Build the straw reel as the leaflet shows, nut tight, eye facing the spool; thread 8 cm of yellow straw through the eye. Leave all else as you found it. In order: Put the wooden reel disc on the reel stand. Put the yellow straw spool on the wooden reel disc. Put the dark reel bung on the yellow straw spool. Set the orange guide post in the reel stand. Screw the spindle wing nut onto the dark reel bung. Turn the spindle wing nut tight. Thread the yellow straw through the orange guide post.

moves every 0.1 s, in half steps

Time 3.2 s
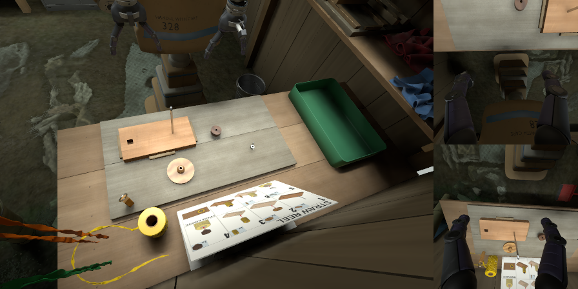C561 R453615400500600500594500535126t500426646i500574647e407548433 L529615411500600500407500464126t500575646i500426647e538554473

R502498503 L502498503t500499500i500501500
L501502502498494501500t500488500i500512500
L501510497497486502500i500512500
L499524491496472505500t500489500i500511500
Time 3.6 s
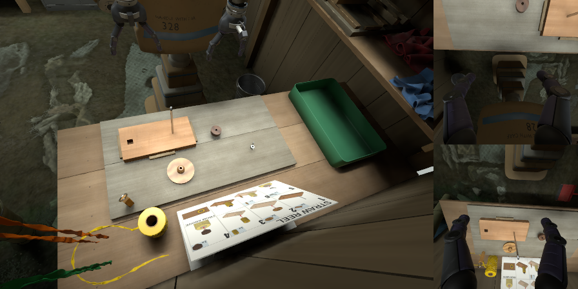C561 R453615400500600500594500535126t500426646i500574647e407548433 L529617410499600499409499458110t500563646i500437647e539555472

L498538485494456509500t500493500i500511500
L499550479493442511500t500494500i500511500
L499556475492434514500t500495500i500511500
L498560473494430518500t500494500i500511500
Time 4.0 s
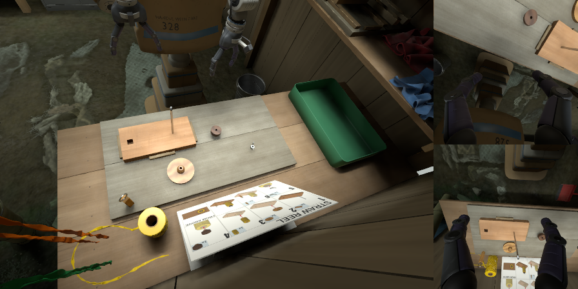C561 R453615400500600500594500535126t500426646i500574647e407548433 L528628405492599493434489425090t500556646i500450647e549560466

L496560474494430518500t500493500i500511500
L498562473495428519500t500492500i500511500e560546472
L498560473496430521500t500492500i500510500e554546476
L495558473498432523500t500492500i500505500
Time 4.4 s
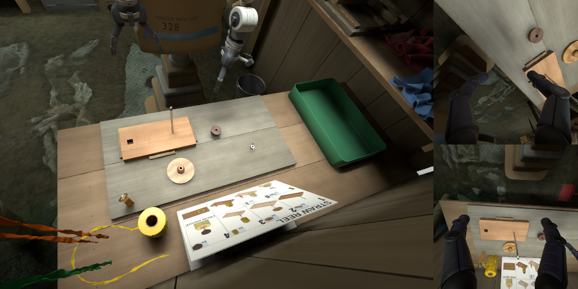C561 R453615400500600500594500535126t500426646i500574647e407548434 L527641398484598485481482403068t500546646i500462647e562569460

L495560473499430524500t500492500i500504500
L496558474501434525500t500493500
L497554476503440524500t500500499i500506499
L498540482503454520500t500493499i500516497
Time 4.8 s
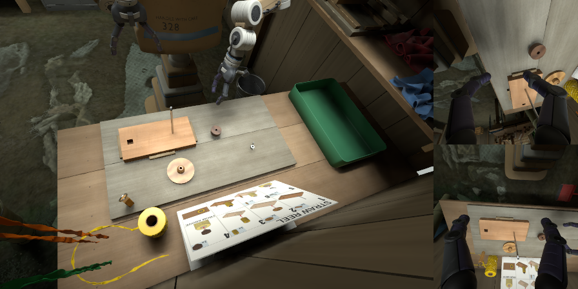C561 R453615400500600500594500535126t500426646i500574647e407548434 L526651393477595478523484404058t500539646i500465647e570581455

L498528489501468513500t500496499i500505499
L500514496500482507500t500488499i500509498
L500504500499492503500t500500501i500491501
Lt500502501
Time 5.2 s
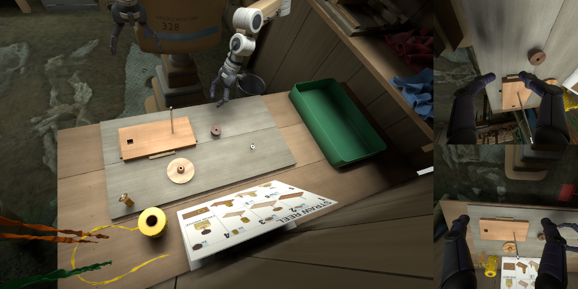C561 R453615400500600500594500535126t500426646i500574647e407548434 L526656391475594475540487409045t500533646i500471646e572585454

hold
R499498503 Lt500502500
hold
L499496503
L499494506
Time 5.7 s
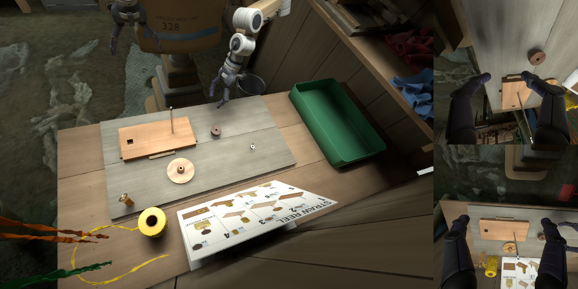C561 R453615400500600500594500535126t500426646i500574647e407548434 L526656391475594475540486409054t500536646i500465646e572585454

hold
hold
hold
hold
B504495501
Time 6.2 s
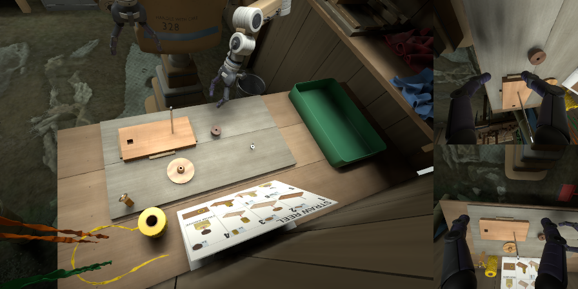C561 R453615400500600500594500535126t500426646i500574647e407548434 L525655391475594475540486409054t500536646i500465646e573585455

B511487502
B518477504
B525469506
B532462507
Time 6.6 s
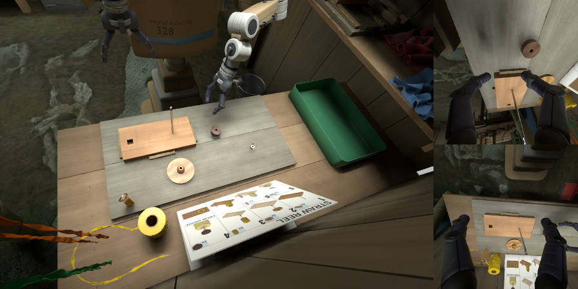C561 R448615388500600500593500537126t500426646i500574647e402548423 L520655380475594475541486410054t500536646i500465646e567585446

B536457508
B540452509
B544447510
B544447510
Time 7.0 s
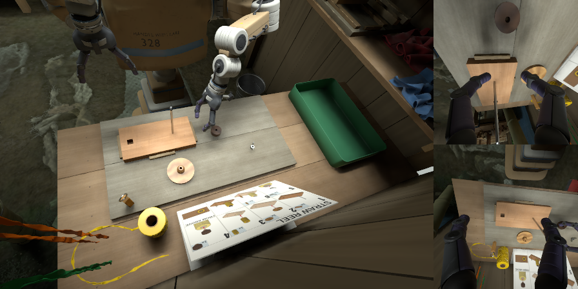C561 R438615364500600500592500539126t500426646i500574647e392548399 L510655358476594474543486411054t500536646i500465646e556585426

B544447510
B542449509
B539453509
B534458508
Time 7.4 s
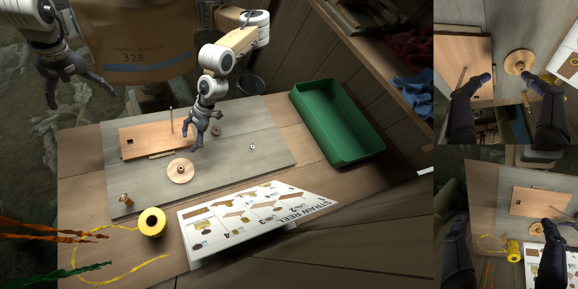C561 R428615340500600500591500542126t500426646i500574647e381548373 L501655336477594474545486412054t500536646i500465646e545585405

B529465506
B523473505
B515482503
B507491502
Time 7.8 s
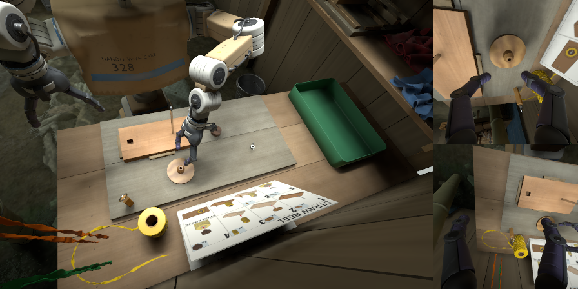C561 R424615328500600500590500543126t500426646i500574647e375548359 L497655325477594473547487413054t500536646i500465646e540585393

hold
hold
hold
hold
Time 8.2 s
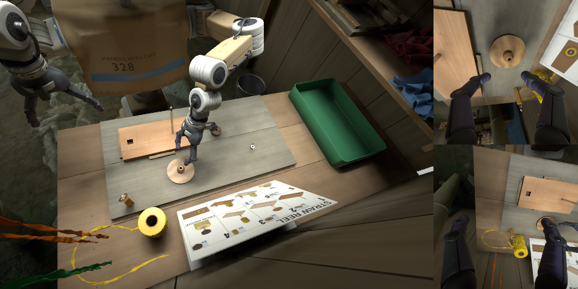C561 R424615329500600500590500543126t500426646i500574647e375548358 L497655325477594473547486413054t500536646i500465646e539585392

hold
hold
hold
R509502495t500509500i500491500 L500502500499494503500
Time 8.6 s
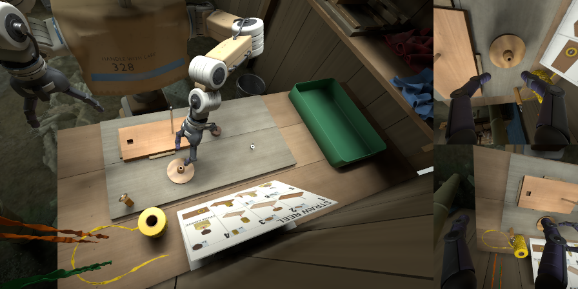C561 R424615328500600500590500543126t500426646i500573647e375548358 L497655325477594473547486413054t500536646i500465646e539585392

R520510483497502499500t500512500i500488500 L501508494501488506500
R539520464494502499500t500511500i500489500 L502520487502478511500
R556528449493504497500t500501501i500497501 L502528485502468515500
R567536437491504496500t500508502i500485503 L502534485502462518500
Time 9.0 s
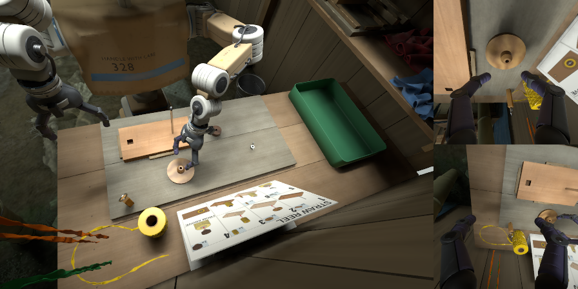C561 R433620320501600497591500541109t500436647i500562648e383550354 L497660322474592470563492422054t500536646i500465646e540589391

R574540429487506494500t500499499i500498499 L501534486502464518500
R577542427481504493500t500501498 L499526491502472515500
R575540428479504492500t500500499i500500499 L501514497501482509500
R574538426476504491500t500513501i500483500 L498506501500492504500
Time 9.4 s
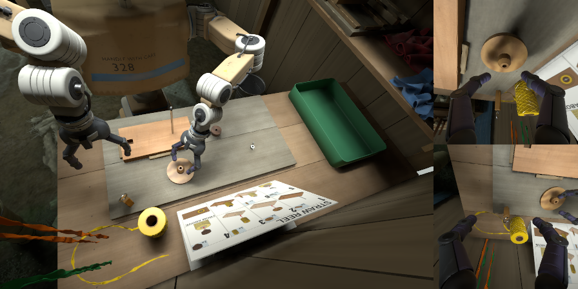C561 R449629304505599486592501538100t500440646i500556647e397557347 L497665320472590467576500435054t500536646i500465646e543596390

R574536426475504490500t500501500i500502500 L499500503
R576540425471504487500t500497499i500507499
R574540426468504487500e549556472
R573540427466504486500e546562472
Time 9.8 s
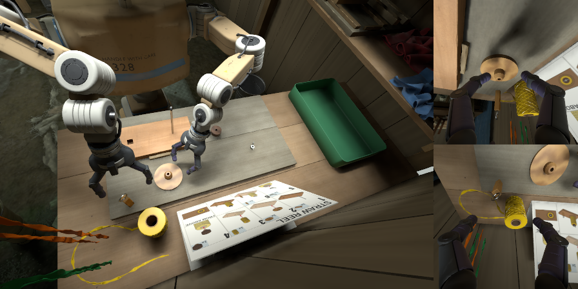C561 R464637288511594467594501535102t500440646i500559647e409566342 L497666320472590467576500435054t500536646i500465646e543596390

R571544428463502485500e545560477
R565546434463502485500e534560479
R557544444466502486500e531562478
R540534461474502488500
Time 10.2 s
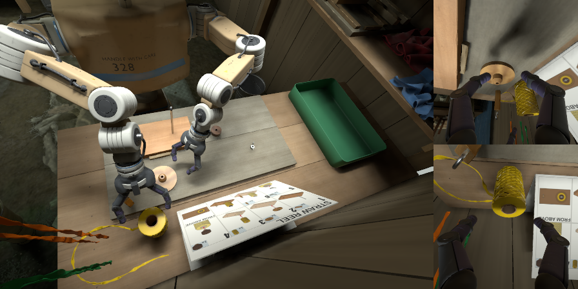C561 R477647274518583447594501533104t500440646i500560647e417578338 L497665320472590467576500435054t500536646i500465646e543596391

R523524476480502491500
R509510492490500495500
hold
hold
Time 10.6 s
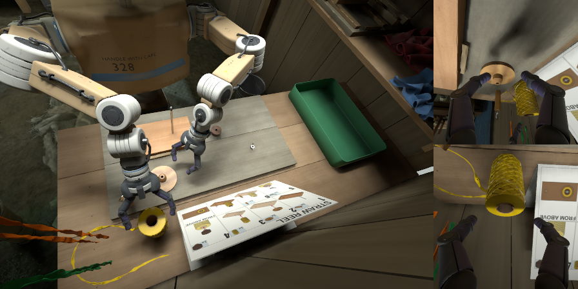C561 R480649272520579442594500533104t500440646i500560647e418582337 L497666320472590467576500435054t500536646i500465646e543596391

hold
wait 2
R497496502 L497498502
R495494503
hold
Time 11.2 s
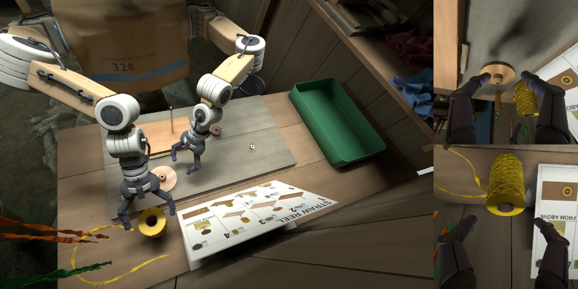C561 R479649272520579442594500533104t500440646i500560647e417581337 L497666320472590467576500435054t500536646i500465646e543596390

hold
R499498503
L498496501
L489494497498500501500
L479488492495500503500
